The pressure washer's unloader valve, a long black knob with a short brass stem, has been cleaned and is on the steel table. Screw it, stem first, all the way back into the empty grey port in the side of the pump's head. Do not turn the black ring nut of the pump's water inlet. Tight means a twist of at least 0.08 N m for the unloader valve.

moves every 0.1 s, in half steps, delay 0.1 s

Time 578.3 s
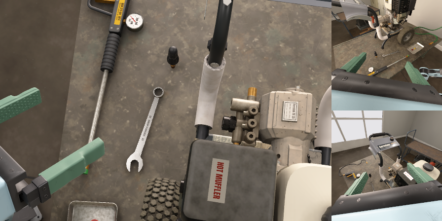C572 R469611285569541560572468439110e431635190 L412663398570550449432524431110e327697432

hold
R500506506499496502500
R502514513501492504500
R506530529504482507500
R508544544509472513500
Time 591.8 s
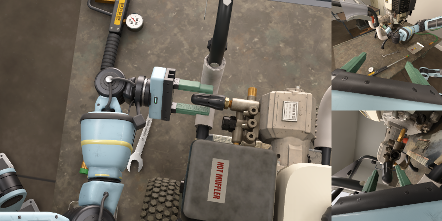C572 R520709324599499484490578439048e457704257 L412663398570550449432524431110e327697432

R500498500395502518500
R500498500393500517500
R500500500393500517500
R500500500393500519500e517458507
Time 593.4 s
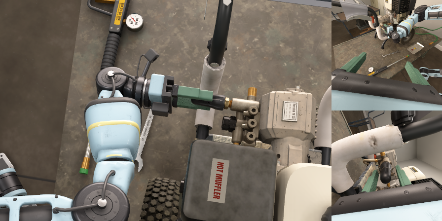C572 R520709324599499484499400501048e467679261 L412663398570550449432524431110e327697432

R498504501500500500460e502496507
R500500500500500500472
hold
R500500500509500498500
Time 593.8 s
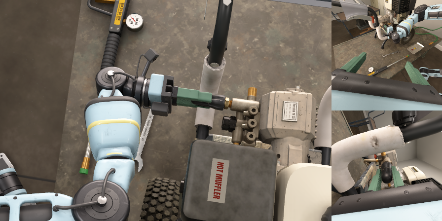C572 R520709324599500484500400501028e468679262 L412663398570550449432524431110e327697432

R500500500546500492500
R500500500587500486500
R500500500607500483500
R500500500609498484500
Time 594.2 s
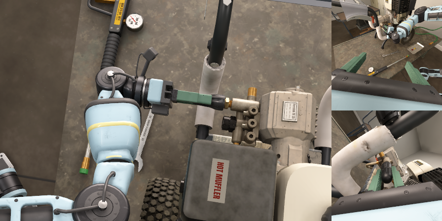C572 R520709324599499484494406467027e467683261 L412663398570550449432524431110e328697432

R499500502609498484500
R500500500609498484500
R499500502611498484500e486532492
R500500500609498484500
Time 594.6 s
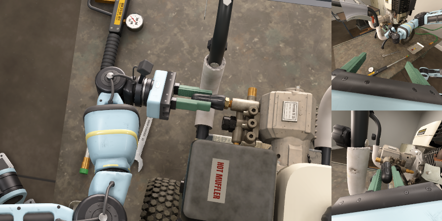C572 R520709324599499484485462409027e464692258 L412663398570550449432524431110e328697432

R499500502609498482500
R500500500609498482500
R499500502609498484500
R499500502609498482500e482530497
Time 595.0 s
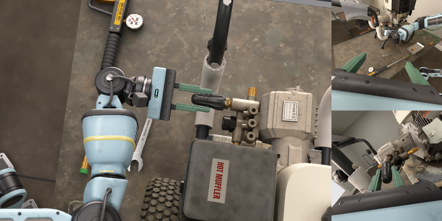C572 R520709324599499484486543411027e460699257 L412663398570550449432524431110e327697432

R499500502609498482500
R499500502609498482500
R499500502609498482500
R499500502609498482500
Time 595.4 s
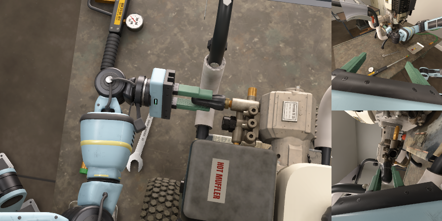C572 R520709324599500484495596472027e455707257 L412663398570550449432524431110e327697432

R499500502609498482500e478530504
R499500502609498482500
R499500502609500482500
R499500502609500484500e472528511
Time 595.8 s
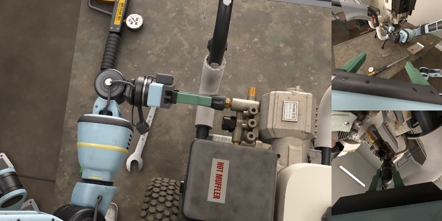C572 R520709324599499484509586551027e450714258 L412663398570550449432524431110e327697432

R499500502609498484500
R499500502611498482500
R499500502611498482500e472526511
R499500502609498484500
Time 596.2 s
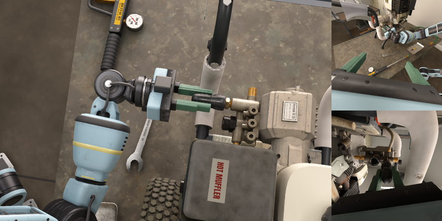C572 R520709324599500484516519597027e443721261 L412663398570550449432524431110e327697432

R499500502609498484500
R499500502609498482500e471522514
R499500502609498482500
R500500500609498482500
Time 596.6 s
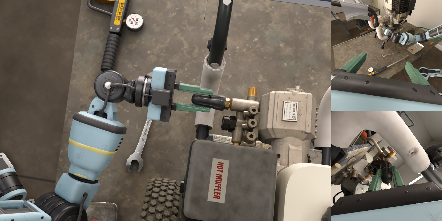C572 R520709324599500484513439579027e437726264 L412663398570550449432524431110e327697432

R500500500609498482500e470516516
R500500500601500483500
R500500500565500490500
hold
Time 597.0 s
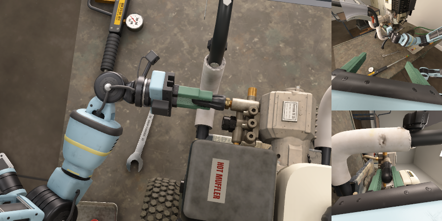C572 R520709324599500484501401511027e430729268 L412663398570550449432524431110e327697432

R498500499504500499500
hold
R498500499500500500514
hold
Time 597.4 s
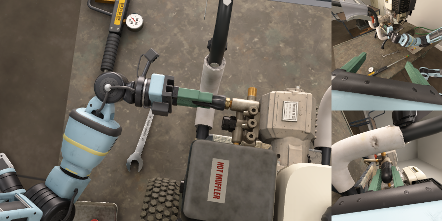C572 R520709324599500484500400501027e429730269 L413663398570550449432524431110e327697432

hold
hold
R502500501493500502500
R499500502454500508500
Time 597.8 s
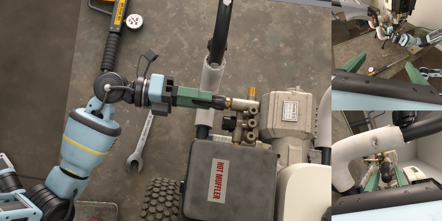C572 R520709324599500484500400501041e429730269 L412663398570550449432524431110e327697432

R499500502413500512500e528486481
R500500500396500516500
R501500498391500518500
R500500500391502518500e532478482
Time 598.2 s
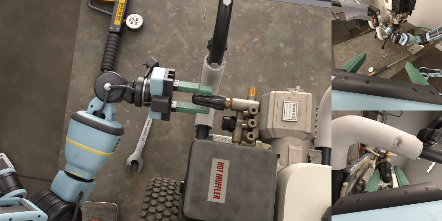C572 R520709324599499484509421561041e434728265 L413663398570550449432524431110e327697432

R499500502391502516500
R500500500391500518500
R500500500393500519500
R500498500393500517500e534472485
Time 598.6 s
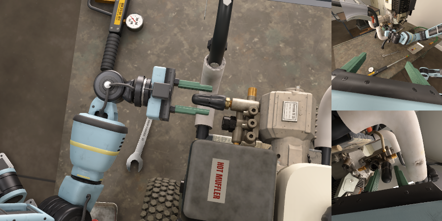C572 R520709324599500484516493599041e440723262 L412663398570550449432524431110e327697432

R500500500391500518500
R501500498391502518500
R500500500391502516500
R502500501391500516500e530466490
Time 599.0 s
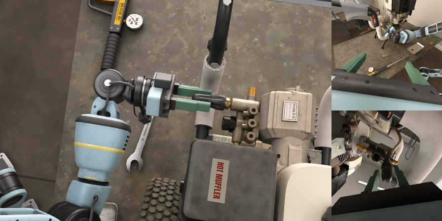C572 R520709324599499484512570571041e447717259 L412663398570550449432524431110e327697432

R500500500393500519500
R500500500393502519500
R500500500391500518500
R500500500391500516500e526462495
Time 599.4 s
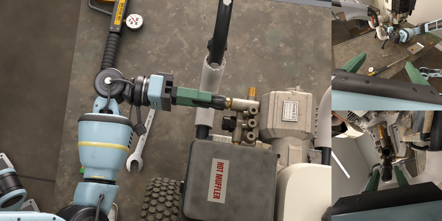C572 R520709324599500484500600496041e453710257 L412663398570550449432524431110e327697432

R500500500393500517500
R502500501393502519500
R500500500393502517500
R500500500391500516500
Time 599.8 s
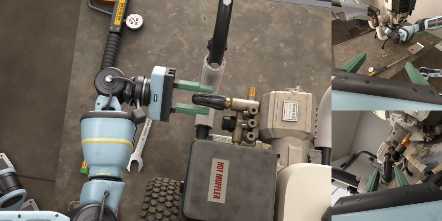C572 R520709324599500484488564425041e458703257 L412663398570550449432524431110e327697432

R500500500391500518500e522460502
R500500500393500519500
R500500500391502518500
R500500500391502516500
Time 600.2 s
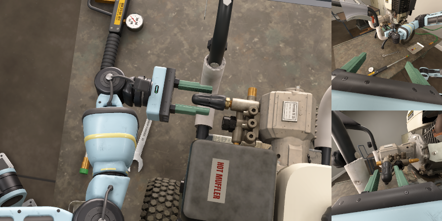C572 R520709324599500484484486402041e462695257 L412663398570550449432524431110e327697432

R500498500393500517500
R502500501393500519500
R500500500391502518500e515456513
R500500500391502518500
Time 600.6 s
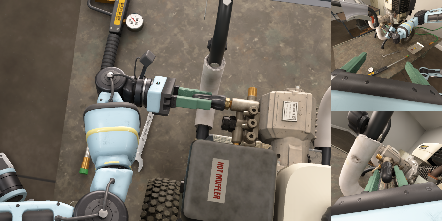C572 R520709324599499484491417445041e465687259 L412663398570550449432524431110e327697432

R500498500399500517460
R500500500438500511500
R500500500480500505500
hold
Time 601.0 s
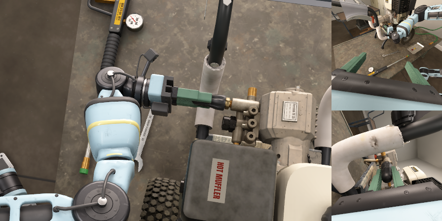C572 R520709324599500484500400500027e468679262 L413663398570550449432524431110e327697432

R500500500507500498500
R500500500546500492500
R500500500587500486500
R500500500607500483500
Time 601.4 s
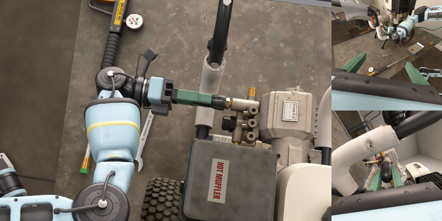C572 R520709324599499484496403477026e467681261 L412663398570550449432524431110e327697432

R500500500609498484500
R500500500609498484500
R500500500611498484500e486532490
R499500502609498484500
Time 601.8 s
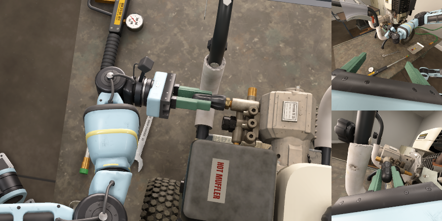C572 R520709324599499484485452414026e464690258 L412663398570550449432524431110e327697432

R499500502609498482500
R500500500611498482500
R500500500611498482500
R500500500609498482500e485530496
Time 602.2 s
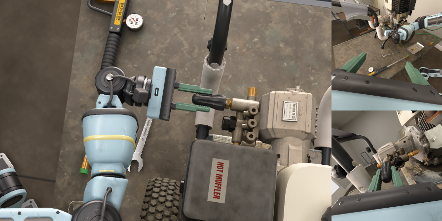C572 R520709324599500483484533407026e461698257 L412663398570550449432524431110e327697432

R499500502607498481500
R499500502607498481500
R499500502609498482500
R499500502609498482500
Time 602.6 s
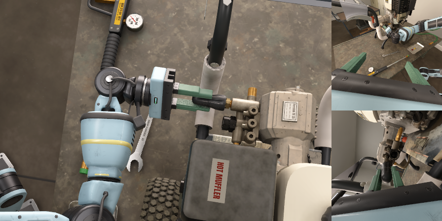C572 R520709324599500483494592462026e456705257 L412663398570550449432524431110e327697432

R499500502609498482500e477530500
R499500502609498482500
R499500502609498482500
R499500502609498482500
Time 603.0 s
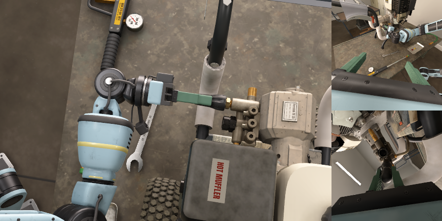C572 R520709324599500484507591542026e451713258 L412663398570550449432524431110e327697432

R499500502609498482500e475526507
R499500502609498482500
R499500502609498482500
R499500502609498482500
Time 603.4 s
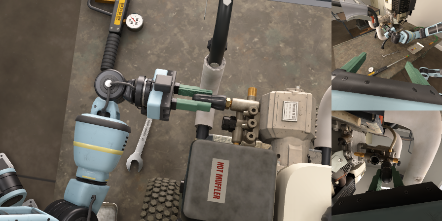C572 R520709324599499484516529594026e445719260 L412663398570550449432524431110e327697432

R499500502609498484500e473522513
R499500502609498484500
R499500502609498482500
R499500502611498482500e470520516
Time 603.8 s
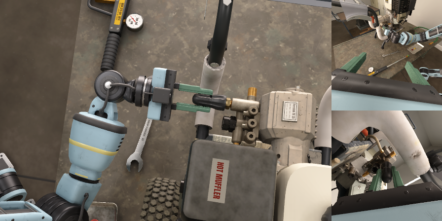C572 R520709324599500483514449585026e438724263 L412663398570550449432524431110e327697432

R499500502611498482500
R499500502609498482500
R499500502601498483500e474514518
R499500502563498489500
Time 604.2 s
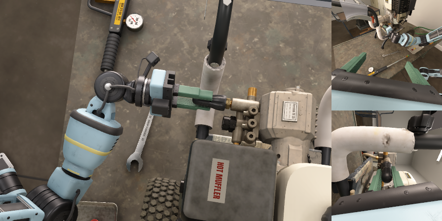C572 R521709324599500483503402519026e431729268 L412663398570550449432524431110e327697432

hold
hold
hold
R499500502500498500514
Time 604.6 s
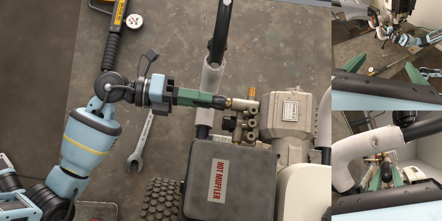C572 R521709324599500484500400501026e429730269 L412663398570550449432524431110e327697432

hold
R500500500500500500500
hold
R500500500476500503500
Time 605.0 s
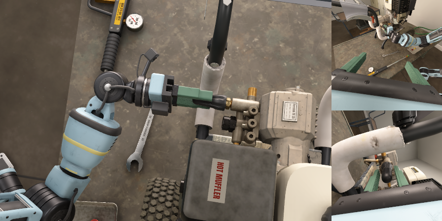C572 R520709324599500484500400501040e429730269 L412663398570550449432524431110e327697432

R500500500433500510500
R500500500402500515500e529486479
R500500500393500517500
R498500499391500518500
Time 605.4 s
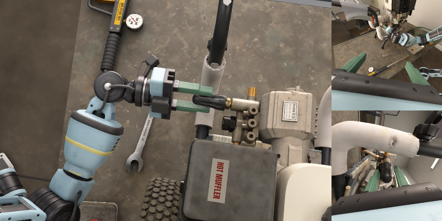C572 R520709324599499484508415552040e433728266 L412663398570550449432524431110e327697432

R498498499391502516500e532478482
R500500500391502518500
R502500499393500519500
R500500500391500518500e532474482
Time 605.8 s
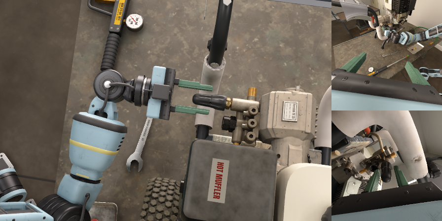C572 R520709324599500484516483597040e439724263 L413663398570550449432524431110e327697432

R500500500391500516500
R500500500391500516500
R500500500393500517500
R500500500391502518500e530466490
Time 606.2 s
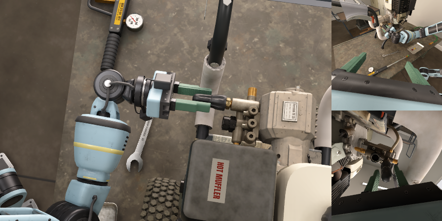C572 R520709324599499485512562578040e446718259 L412663398570550449432524431110e327697432

R500500500391502518500
R502500499393500517500
R502500501393500517500
R500498500391502518500e528464498
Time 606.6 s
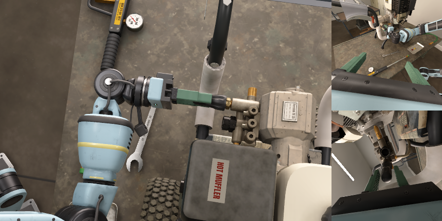C572 R520709324599499485502600507040e452711257 L412663398570550449432524431110e327697432

R500500500391502518500
R500500500391500518500
R501500498393500517500
R500500500393500517500
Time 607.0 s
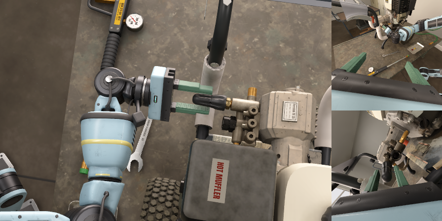C572 R520709324599500484489572431040e457704257 L412663398570550449432524431110e327697432

R500500500391500518500e522460504
R500500500391502518500
R500498500393502517500
R499500502393500517500
